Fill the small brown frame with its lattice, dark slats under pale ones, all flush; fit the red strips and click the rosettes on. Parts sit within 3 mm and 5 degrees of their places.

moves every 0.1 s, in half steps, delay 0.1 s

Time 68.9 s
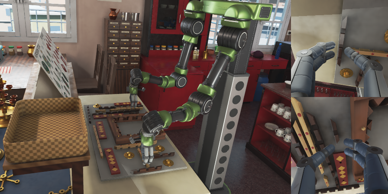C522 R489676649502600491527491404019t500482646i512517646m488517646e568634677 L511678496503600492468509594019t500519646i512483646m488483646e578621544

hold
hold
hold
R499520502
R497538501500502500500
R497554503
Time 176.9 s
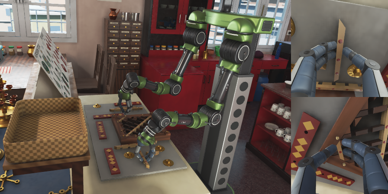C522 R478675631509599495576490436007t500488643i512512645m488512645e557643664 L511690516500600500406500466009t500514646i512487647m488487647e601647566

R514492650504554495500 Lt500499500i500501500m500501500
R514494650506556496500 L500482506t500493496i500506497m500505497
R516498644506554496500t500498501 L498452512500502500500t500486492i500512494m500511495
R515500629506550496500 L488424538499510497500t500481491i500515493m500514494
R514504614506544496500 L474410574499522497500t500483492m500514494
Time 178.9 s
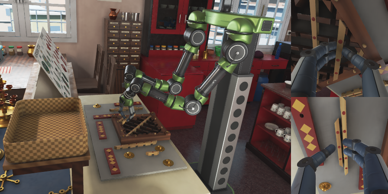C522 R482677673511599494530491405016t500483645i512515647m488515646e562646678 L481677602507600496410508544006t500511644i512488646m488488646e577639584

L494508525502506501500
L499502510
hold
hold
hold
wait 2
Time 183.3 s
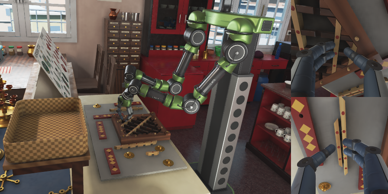C522 R482677673511599494530491405016t500483645i512515647m488515646e562646677 L478680606502600499411502545018t500518645i512482647m488483646e577639585

L497516503
L500518500t500501500
L501518498
hold
hold
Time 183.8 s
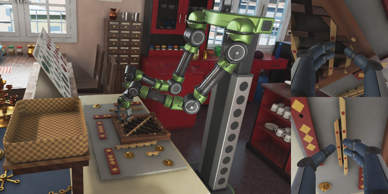C522 R483677673511599494530491405016t500483645i512515647m488515646e562646677 L476683607500600500411500545019t500518645i512482647m488483646e577639585

L503504499t500501501
hold
hold
L503504499500500500500
R500500500 Lt500502501
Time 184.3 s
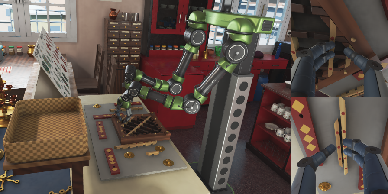C522 R483677673511599494530491405016t500483645i512515647m488515646e562646677 L476683607500600500411500545018t500518645i512482647m488483646e577639585

R501516503499500504500 L505498497
R501536504498500508500 L505492497
R502552507496502511500 L503484499t500502501
R502556507496502513500 L503476497
R503546505 L511468472504510501500
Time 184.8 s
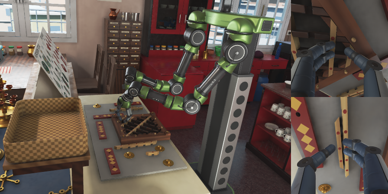C522 R482683673507600493530491405016t500483645i512515647m488515646e566647679 L477682606500600500411500545020t500520646i512482647m488483646e577639585

R504532501498500508500 L522466440508524502500t500499499
R504516495 L533470397511540506500
R506506489 L543476369514550509500
R506502483 L548484347517556512500
R508502482i500502501m500502501 L549488342517560512500
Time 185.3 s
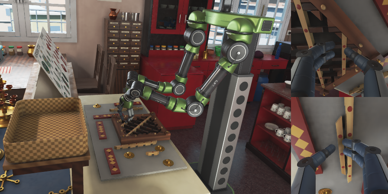C522 R482688673502600491530491405014t500483645i512514646m488514646e569648679 L482676590497600506423494563019t500519645i512482647m488483646e582641576

R507504485i500503501 L549492343517558514500
Rm500503501 L547496349515556513500
R501510503i500504501 L543500367515548513500
R499516510 L538502384511542512500
Ri500505502m500505502 L530506409509532511500
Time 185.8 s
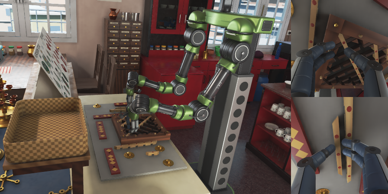C522 R483688671502600491530491405014t500483645i512514646m488514646e569648679 L491675559493598520454479586019t500519645i512482647m488483646e583640562

R502514507i500505502 L522510432506524508500
Ri500501500m500501500 L514508458503516505500
Ri500498499
Rm500499499
Rm500499500
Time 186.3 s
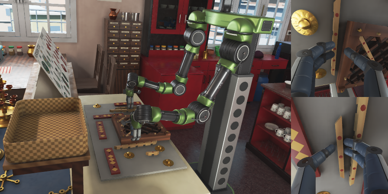C522 R483690672502600491530491405017t500483645i512516646m488517647e570648679 L495677548491597524468474591019t500519645i512482647m488483646e582639558

hold
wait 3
L501498503
hold
hold
hold
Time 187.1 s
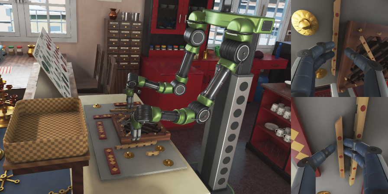C522 R483690672502600491530491405016t500483645i512516646m488516647e570648679 L495677548491597524468474591019t500519645i512482647m488483646e582639558

Rt500503500i500497500m500496500
R502498501502500501500t500504500i500496500m500495500
Rt500504500i500496500m500495500
R502500501500500500500t500505500i500496500m500494500
Rt500501500i500500501m500499500
R503494499500502500500t500507497i500495498m500494497
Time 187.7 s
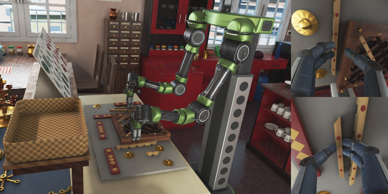C522 R483690673502600492530491405010t500486646i512513647m488512648e570648679 L495677548491597524468474591019t500519645i512482647m488483646e582639558

R506468487501510503500t500514493i500489495m500489494
R513438473499520510500t500518491i500485493m500485493
R524424451490536537500
R539428433480550563500m500485494
R551442414463566574500
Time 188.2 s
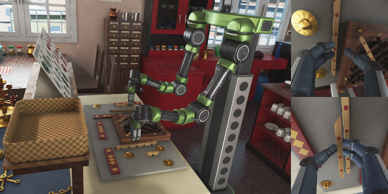C522 R485680666484598489515491401007t500488644i512512646m488511646e576649679 L494677548491597524468474591019t500519645i512482647m488483646e582639558

R558450399446574571500
R558458386428578552500
R559466376416578532500
R560472366408578506500
R562478360405576482500
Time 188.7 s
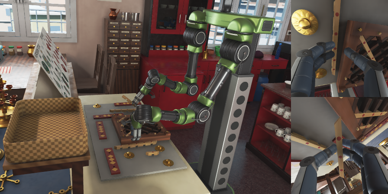C522 R496671641440574470473446421007t500488644i512512646m488511647e593650687 L495677548491597524468474591019t500519645i512482647m488483646e581639558

R563480358407574463500
R563484357409572449500
R562484356417572439500
R562486356426574430500
R559486357443576423500
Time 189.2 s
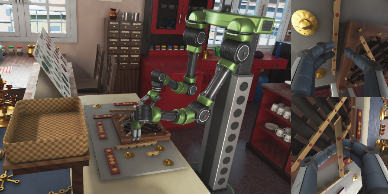C522 R509667612443570458426434490007t500488644i512512646m488511647e589650684 L495677548491597524468474591019t500519645i512482647m488483646e581639558

R555494362465578415500
R545512380498572415500
R534532402527562418500
R525546424543550432500
R519550441547540446500
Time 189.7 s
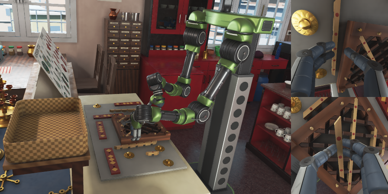C522 R518672588472594480409481536007t500488644i512512646m488511647e572647666 L495677548491597524468474591019t500519645i512482647m488483646e582639558

R515544461540530460500
R511532474532520473500
R506516487520510483500
hold
hold
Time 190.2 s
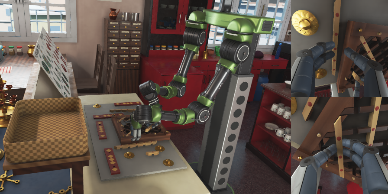C522 R520678583491599505412490546007t500488644i512512646m488511647e563642653 L495677548491597524468474591019t500519645i512482647m488483646e582639558

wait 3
R499500502
R499500504
hold
R501500504
hold
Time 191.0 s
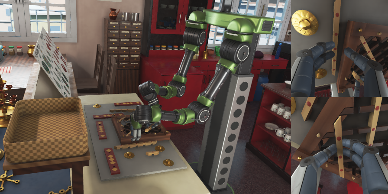C522 R520679583491599505412490546007t500488644i512512646m488511647e563642654 L495677548491597524468474591019t500519645i512482647m488483646e582639558

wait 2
R501508503502498501500
R501516503504496499500
R501520503
R501518503
R501516503
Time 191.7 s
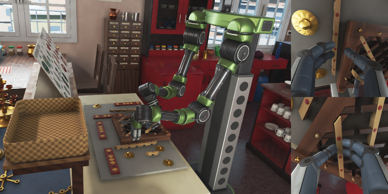C522 R520681584491599507411489544007t500488644i512512646m488511647e563642653 L495677548491597524468474591019t500519645i512482647m488483646e582639558

R501512503t500516493i500485493m500484493
R501508503
hold
hold
hold
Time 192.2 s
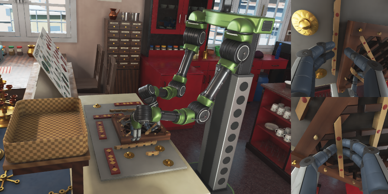C522 R520683584491599507411489544007t500488645i512511646m488511647e563642654 L495677548491597524468474591019t500519645i512482647m488483646e582639558

R502502501
R502506501
R501510503
R501510503
hold
hold
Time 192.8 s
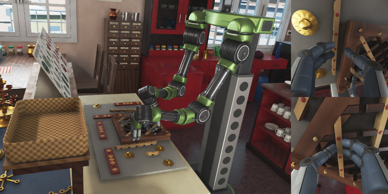C522 R520685584491599507411489544007t500488645i512511646m488511646e563642654 L495677548491597524468474591019t500519645i512482647m488483646e582639558

hold
Rt500508497i500493497m500492497 L501518503
Rt500499500i500499500m500499500 L501538504
R501498503t500499500i500501500m500502500 L501554504
R501492503t500498500i500503500m500503500 L501558504
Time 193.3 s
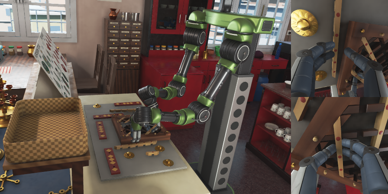C522 R520685584491599507411489544010t500485645i512512646m488511647e563642654 L495682548491597524468474591019t500519645i512482647m488483646e582639558

R501484503t500498499i500505500m500504500 L501554503500498500500
R499476502t500498500m500503500 L503546503
R501472504494496504500t500498500m500504500 L503528503
R500472506489494509500t500498500 L503514503
R501480509t500498500
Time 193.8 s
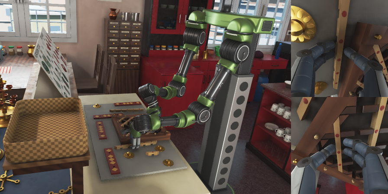C522 R520681584489599504411488543017t500483645i512516646m488517647e564642654 L495690548491597524467474591019t500519645i512483646m488483646e583639558

Ri500501501
R499496502497500501500
Lm500499501
hold
Li500499501
R501498503 L501498503i500498501m500498501
L501494503
L501492503
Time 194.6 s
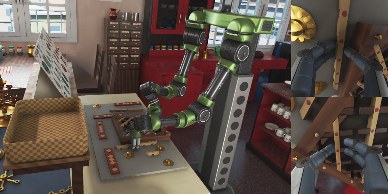C522 R520679584487599501411488543020t500481645i512518647m488517647e565643656 L495690548491597524467474591019t500519645i512483647m488483647e583639558

hold
L498494506i500500499
L496496513i500501500m500500499
L495498515
Lt500501501
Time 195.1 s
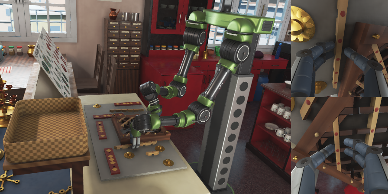C522 R520679584487599501411488543020t500481645i512518647m488517647e565643656 L494690549491597524467474591018t500517644i512482647m488482647e582639559

L499502508
L501506504t500505502
L501508504t500506502
Lt500507502
Lt500508502
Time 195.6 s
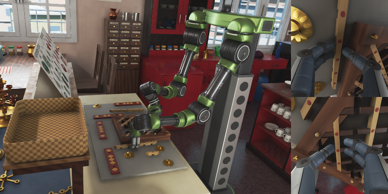C522 R520679584487599501411488543020t500481645i512518647m488517647e565643656 L494690550491596525467474591016t500515644i512482647m488482646e582639559

L501504504t500509503
Lt500509503
Lt500508502
hold
R499498510492492506500 Lt500496500i500506499m500504500
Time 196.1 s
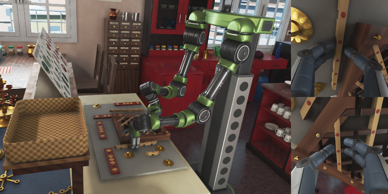C522 R520679584487599501411488543020t500481645i512518647m488517647e565643656 L494690550491596525467474591021t500520646i512483647m488482646e582639559

R496494524479478518500 L503502505500502500500t500494500i500506500
R490492543465462537500 Lt500494500
R485488560455448555500 Lt500494499i500505500m500504500
R478488575461436569500 Lt500499500i500499500
R471486589480424575500 Li500499500m500504501
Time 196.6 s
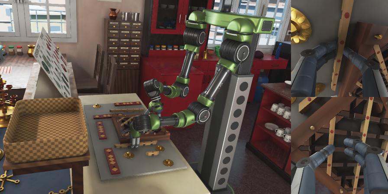C522 R517678592465590473407471523020t500481645i512518647m488518647e576648671 L494691550491596525468474591010t500515646i512488647m488487646e582639559

R463486600506416578500 L501482503t500493497i500505498m500503499
R460486605532414578500 L500448500t500485493i500511496m500508496
R457488606551416571500 L503410509499494497500t500479490i500516493m500513493
R457490608565418565500 L512378529496484494500t500482491m500514493
R457490608576422558500 L526378563489466488500t500484492i500516493
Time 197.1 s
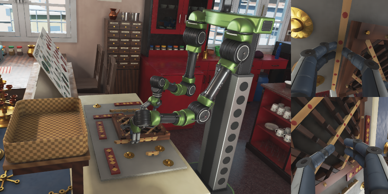C522 R507675613444572459439431462020t500481645i512518647m488518647e589650684 L494679551492597524465475590006t500511644i512488646m488487646e583640560

R456490610585424551500 L542402604483446480500
R455490607589424537500 L554446633480430477500t500484493
R453490607592422521500 L558492645478424478500
R452490602591420504500 L555528634478430482500
R452492596589420485500 L547550614481440487500
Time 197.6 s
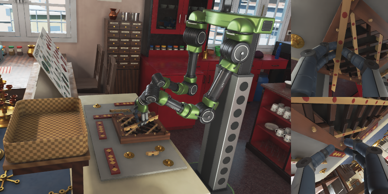C522 R498673635446579472494463408020t500481645i512518647m488518647e591650686 L504669576499600507426495567006t500511644i512488646m488487646e597647574

R453494588582420468500 L539556588485452493500
R456496578571424449500 L527552566489466496500
R461496569557430441500 L520540542492478498500
R466496560540438442500 L512524523
R472500554526446452500
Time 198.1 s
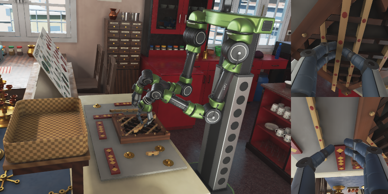C522 R490673652486599495541501409020t500481645i512518647m488518647e576649677 L510679589502600499412503547006t500511644i512488646m488487646e606649579

R478504548514452469500 L503502503500498500500
R486506537507462485500
R493502523504476495500
hold
hold
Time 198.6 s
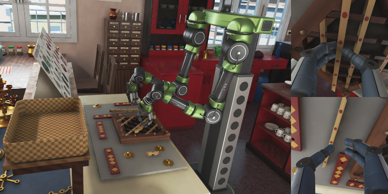C522 R487674659500600500562500422020t500481645i512518647m488518647e572648677 L510679589502600499412503547006t500511644i512488646m488487646e607649579

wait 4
R503500499
R505500497 Lt500485493i500517492m500515493
hold
hold
hold
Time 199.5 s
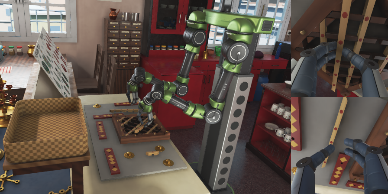C522 R487674659500600500562500422020t500481645i512518647m488518647e572648677 L510679589502600499412503547006t500511644i512489646m488488646e607649579

R502498501 L499506504497496501500
L496514505496494501500
L496518505
L499516504
L500514500
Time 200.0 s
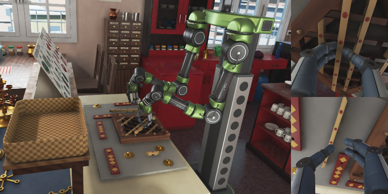C522 R487674659500600500562500422020t500481645i512518647m488518647e572648677 L509682590502600497410504544006t500512644i512489646m488488646e607649579

L502514501
hold
L502504501
hold
hold
hold
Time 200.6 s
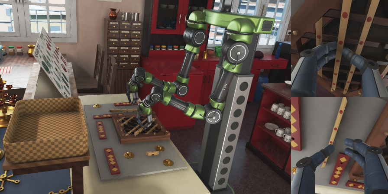C522 R487674659500600500562500422020t500481645i512518647m488518647e572648677 L509684590502600497410504544006t500511644i512489646m488488646e607649579

L504498499500498500500
hold
L506498500
Lt500485494
hold
L502500501
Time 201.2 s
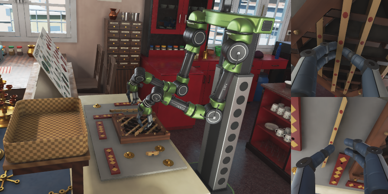C522 R487674659500600500562500422020t500481645i512518647m488518647e572648677 L510684590502600497410504543006t500512645i512489646m488488646e608649579

L500500500
hold
hold
hold
Lt500492497i500508497m500507497
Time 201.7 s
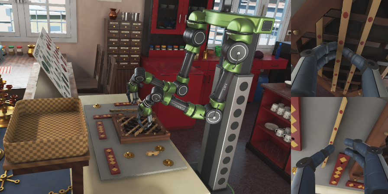C522 R487674659500600500562500422020t500481645i512518647m488518647e572648677 L510684590502600497410504543006t500512645i512489646m488488646e608649579

Lt500499500i500501500m500500501
Lt500501500i500499500m500498500
Lt500503500i500497500m500497500
L502494501t500504499i500497499m500497499
L502490501
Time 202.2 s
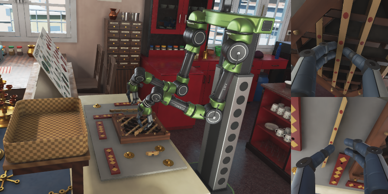C522 R487674659500600500562500422020t500481645i512518647m488518647e572648677 L510684590502600497410504543013t500516645i512486646m488485646e608649579

L502482501t500502500i500497500m500499500
L500478500t500502501m500499501
L492478506501502503500i500498501
L484482510505502504500
L481490513i500499500m500499500
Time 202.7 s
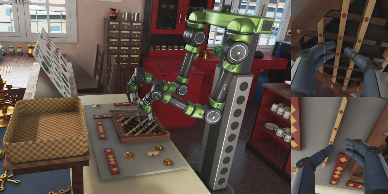C522 R487674659500600500562500422020t500481645i512518647m488518647e572648677 L508680590501600498410502544019t500519646i512483647m488483647e606649579

L484498510505500504500i500499500
L490510505
L497520503
L499522502
L502520501
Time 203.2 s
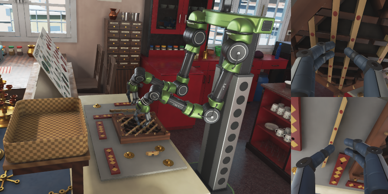C522 R487674659500600500562500422020t500481645i512518647m488518647e572648677 L506682592500600500410500544019t500519646i512482647m488482646e605649579

L502514501
hold
hold
hold
R498502508497518497500 L502498501
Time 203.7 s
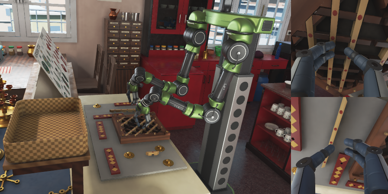C522 R487674659500600500562500422020t500481645i512518647m488518647e572648677 L506683592500600500410500544019t500519646i512483646m488482646e605649579

R495508515494536492500 L502490501
R493530523494556485500 L502482501m500500501
R491552527494564481500 L504474495500502500500
R493556523495556484500 L512464475500514500500
R496546518497540489500 L524456447500530500500
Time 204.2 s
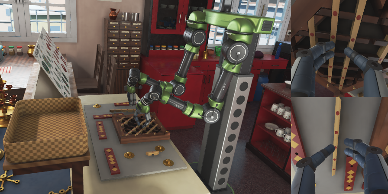C522 R486681663509599495532492406020t500481645i512518647m488518647e565647676 L506680591500600500411500546020t500519646i512482647m488482647e605649579

R499526508 L536456415500546500500
L545462395500558500500
L548474391500560500500
L543484400500556500500
L534496421500544500500
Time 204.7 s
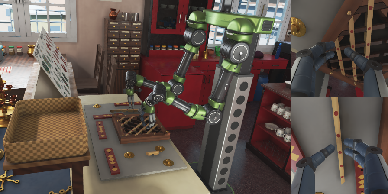C522 R485684664511599494523491403020t500481645i512518647m488518647e564647676 L514673572500600500434500575020t500519646i512482647m488482647e605649575

L525504441500532500500
L516506465
hold
hold
L502500501498502499500
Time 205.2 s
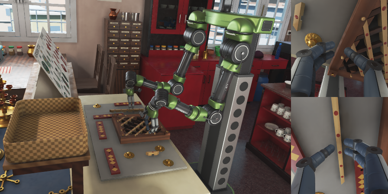C522 R485684664511599494523491403020t500481645i512518647m488518647e564647676 L518674564500600500445500584020t500519646i512482647m488482647e605648573

hold
hold
L502498501500500500500
R502502501498502506500
R504512501496502513500
